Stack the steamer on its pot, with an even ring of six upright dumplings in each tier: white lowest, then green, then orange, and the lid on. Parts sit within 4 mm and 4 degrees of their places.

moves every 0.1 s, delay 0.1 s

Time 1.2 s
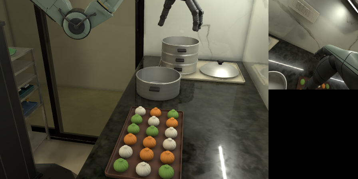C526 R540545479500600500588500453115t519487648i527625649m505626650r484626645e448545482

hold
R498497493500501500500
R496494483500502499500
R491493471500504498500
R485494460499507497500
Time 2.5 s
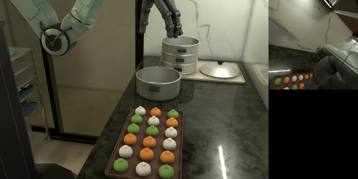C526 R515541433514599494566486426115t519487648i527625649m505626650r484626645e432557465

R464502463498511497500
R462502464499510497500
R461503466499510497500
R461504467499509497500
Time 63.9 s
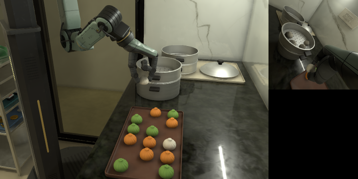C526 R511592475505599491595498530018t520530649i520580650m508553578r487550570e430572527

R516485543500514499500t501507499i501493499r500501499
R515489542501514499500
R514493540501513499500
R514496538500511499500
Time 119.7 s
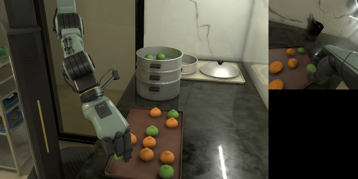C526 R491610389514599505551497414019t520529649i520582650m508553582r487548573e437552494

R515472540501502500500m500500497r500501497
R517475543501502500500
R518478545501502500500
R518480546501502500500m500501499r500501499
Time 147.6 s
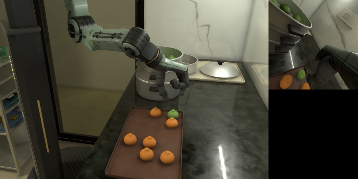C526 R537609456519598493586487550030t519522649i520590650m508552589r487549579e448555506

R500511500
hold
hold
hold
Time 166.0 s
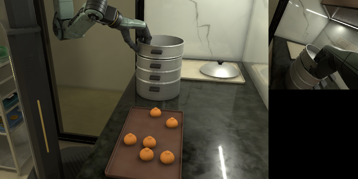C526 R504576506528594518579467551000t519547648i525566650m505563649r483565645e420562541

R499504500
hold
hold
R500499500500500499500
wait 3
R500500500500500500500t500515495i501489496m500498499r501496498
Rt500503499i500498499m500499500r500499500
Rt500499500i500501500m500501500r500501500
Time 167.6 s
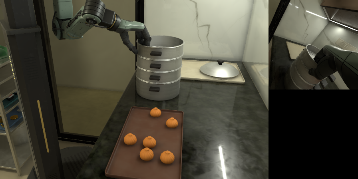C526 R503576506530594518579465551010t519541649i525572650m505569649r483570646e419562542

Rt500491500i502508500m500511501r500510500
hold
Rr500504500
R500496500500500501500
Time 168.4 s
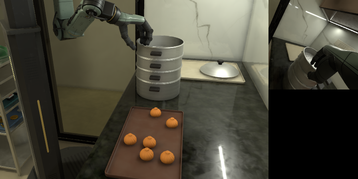C526 R503566506529594518579466551029t519532649i527580650m505580650r484580645e422562538

R500483500
R500496500
hold
hold
Ri500501500
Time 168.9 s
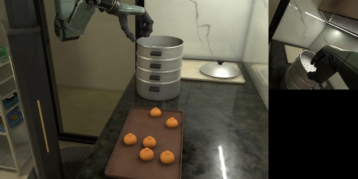C526 R503561506529594518579466551029t519532649i527580650m505580650r484580645e423562536

R500500500t500492502i500510502m501492494r500497499
Rt500477503i497526503m502478477r501480486
Rt500467501i494536500m502476459r502470465
Rt501467498i494533496m501483451r503472446
Rt500475496i497520496m501494464r502489455
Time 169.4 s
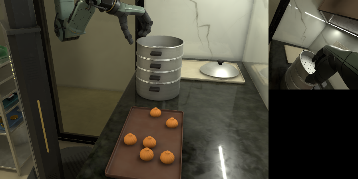C526 R503561506529594518579466551058t519506651i523611652m506556617r485554620e423562536

Rt500486497i498509497r501498475
Rm501500494r500499491
Rr500500494
R500499496501501501500t500503501i499498500
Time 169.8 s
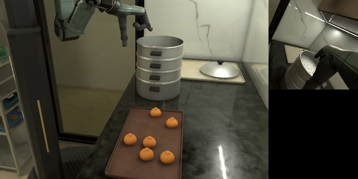C526 R503562506529594518579466551081t519487648i520621650m508553590r487547584e423562536

R501497487501504501500t500507501i499495500
R502499476501507501500t500510501i499493500
R502506464501511502500t500511500i500494499
R502513458502514503500t500510500
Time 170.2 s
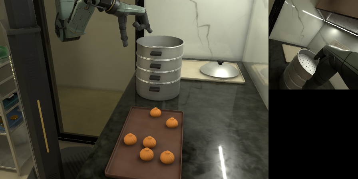C526 R504561498529594517583466544068t520496649i519612652m508553590r487548580e426562532

R502517456502515503500t500510500i500495499
R502518457502516503500t500511500i500493500
R502519458502518504500t500511500i500491500
R502519460502518504500t500511500i500490500
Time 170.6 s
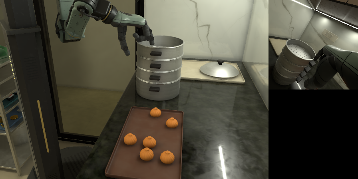C526 R505569479528595515593469521051t520509649i519604650m508553590r487548580e427562527

R502518461501518504500t500510500i500490500
R502518462501518504500t500503500i500494500
R502518464501518504500t500506499i501493499m500500498r500500499
R502519465501518503500t500498500i500499500m500499500
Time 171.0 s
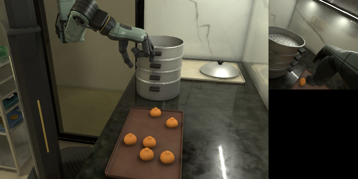C526 R506577461526596512597475494036t520518649i519594650m508553590r487548580e429562524

R502519465502518503500t500501500i500497500
R502518465502518504500t500501500i500498500
R502518465501518504500t501516498i502485498m500500497r500501498
R503519465501518504500t500502500i500499500m500501500r500500501
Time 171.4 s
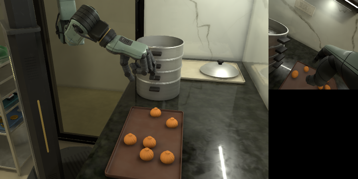C526 R507585445523597509593481467032t520520649i520590650m508552590r487548579e430561520

R503520464501518504500t500499500r500500501
R502520464502518503500t499494501
R502521463502518503500
R503522461501518504500
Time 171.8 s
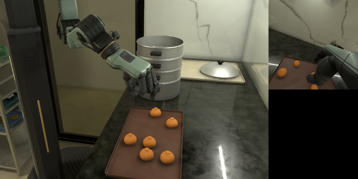C526 R507595429520598508581488443030t519522649i520589650m508553590r487548580e434559513

R503523460501518504500
R503524460501517504500
R503525461501516503500
R502525463500514503500
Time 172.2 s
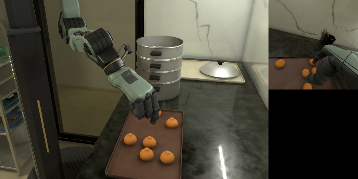C526 R509605411516598507564495424030t519522649i520590650m508553590r487548580e439556503

R502523469500511503500
R502518478500508502500
R501509489
hold
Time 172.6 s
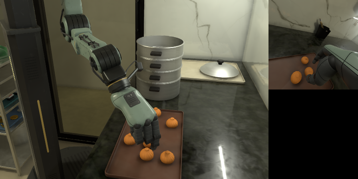C526 R509614399514599507553499415030t519522649i520590650m508553590r487548580e443552495

hold
hold
R501512501
R501523500500501500500
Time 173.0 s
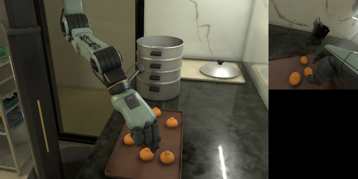C526 R509615398514599506552498415030t519522649i520590650m508553590r487548580e443552495

R500523500
R500516500499500500500
R500508501
hold
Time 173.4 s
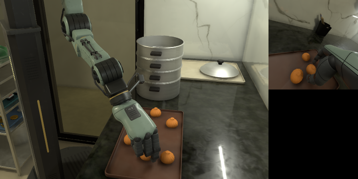C526 R509624399514599506552498415030t519522649i520590650m508553590r487548580e444551494

hold
hold
Rt500503500i499498500
Rt500506500i500495500
R499500500t500509500i500492500
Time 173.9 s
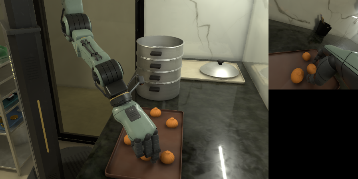C526 R509624399514599505552497415027t519524649i519588650m508553590r487548580e444552494

Rt500511500i501490500
R500500500t500511500i501489500
Rt500501499i500497499m500499499
Rt501505498i501494498m500499496r500500497
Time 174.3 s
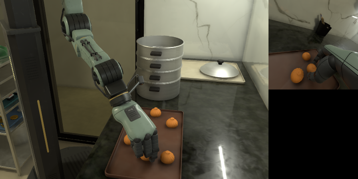C526 R509624399514599505552497415019t519529650i520583651m508553590r487548580e444552494

Rr500500496
R500499500t501509499i501492499m500500496
R500493500m500500496r500500496
R500486500
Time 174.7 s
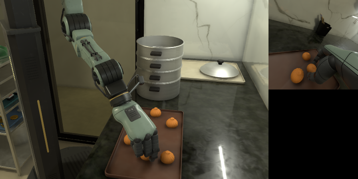C526 R509623399514599505552497415018t520530649i520582650m508552585r487548575e444552495

R500474501i501492498m500500496r500500497
R501464503m500500496r500501497
R503458509
R504456518t500507498m500501497r500501497
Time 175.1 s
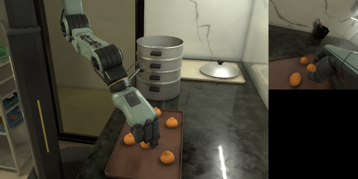C526 R510608400514599505552497415017t520531649i520580650m509552580r487549571e443553498

R507457526
R509461532501499500500i501494499r500501498
R510465536
R511469539
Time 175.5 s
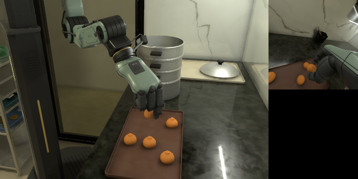C526 R513591414514599505552496415016t519531648i520580650m509553578r487550569e442556506

R512471541
R512473543
R512475544501499500500
R513477545
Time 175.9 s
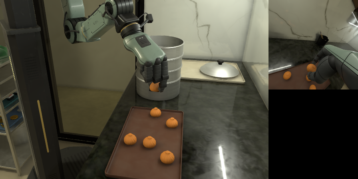C526 R518578432515599505552496415016t519532648i520580650m509553578r487550569e441559514

R513479546
R513480546501498501500
R513482546
R513483547
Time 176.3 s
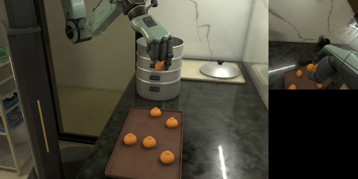C526 R524569453514599505554496416016t519532648i520580650m509553578r487550569e440560521

R513484548
R513485548
R514486548501499500500
R514488549
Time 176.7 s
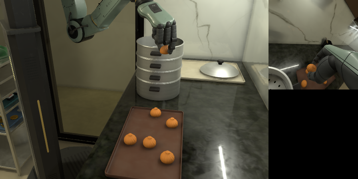C526 R529562474514599505554496416016t519532648i520580650m509553578r487550569e441560526

R514489549501499500500t502506499
R514491549
R514493550
R514495550501498500500
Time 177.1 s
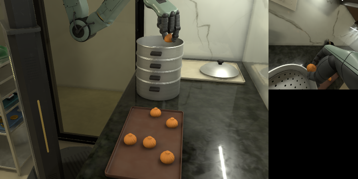C526 R535558495514599505554496416016t521532648i520580650m509553578r487550569e444560530

R514498549
R513503547
R510511537
R507517526
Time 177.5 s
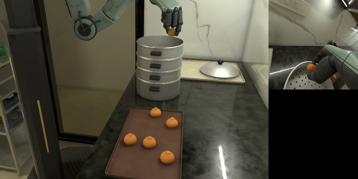C526 R540560515514599505555496417016t521532648i520580650m509553578r487550569e445560535

R503512512
R501504503
hold
hold
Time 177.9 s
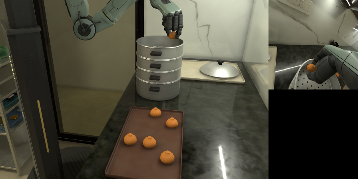C526 R541563518514599506555497417016t521532648i520580650m509553578r487550569e444560536

R500510500
R499521500
R499526500
R499526500501500500500
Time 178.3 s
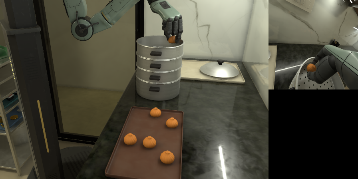C526 R541571518514599506556497417016t521532648i520580650m509553578r487550569e440561536

R499521500
R500513500
R500506500
hold
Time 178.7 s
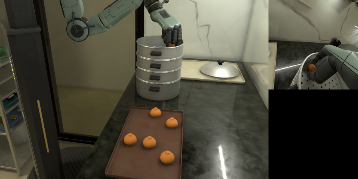C526 R541577518514599507556498417016t521532648i520580650m509553578r487550569e436562535

R500500500
Rt499506499
Rt499505499i500495499
Rt500502500i500498500
Rt501500500i500501500
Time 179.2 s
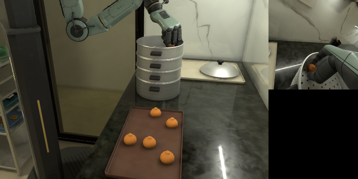C526 R541577518514599507556498417016t520532648i520580650m509553578r487550569e436562536

Rt501499500
Rt501499500i500501500
Rt500499500i500501500
Rt500497500i500503500
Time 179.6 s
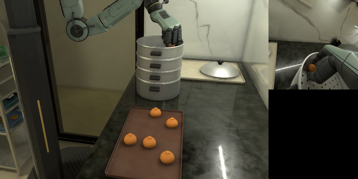C526 R541577518514599507556498417019t521530649i520582650m509553578r487550569e436562536

Rt500493500i500507500m500499503r500499503
Rt499493500m500499507r500499506
Ri499504500m499500507r500498507
Rm499500507r500499507
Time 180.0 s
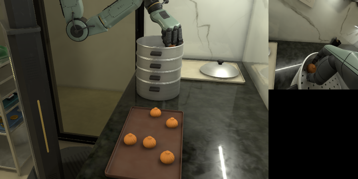C526 R541577518514599507556498417028t520523649i520589650m508552583r487549573e436562536

Rm500500505
R500498500m500500503r500500503
R500488500m500500502
R500474500
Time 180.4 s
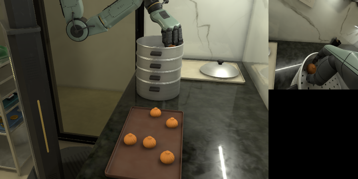C526 R541577518514599507556498417030t520522649i519590650m508552588r487548579e437561536

R500461499
R499453494499500501500
R497460478
R496472462
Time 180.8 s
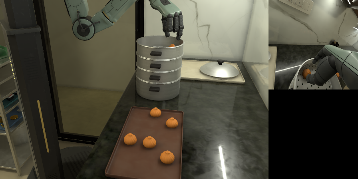C526 R541559516514599506556497417030t520522649i519590650m508552589r487548579e448559535

R494488451499501502500
R492502447
R493511448499501501500
R493516449499501501500
